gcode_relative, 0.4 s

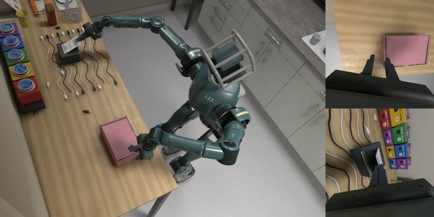R 560 -681 129, 86 -4 -51, 51 -4 86, 0. L 554 153 177, 25 -13 -96, -24 -97 7, 30. Base. Camera 871 579 1415, -37 -41 -83, -88 45 17

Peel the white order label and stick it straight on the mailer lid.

T1 G91 G1 X-3.4 Y9.7 Z46.7 A0.0 B0.0 C0.0 S0.3
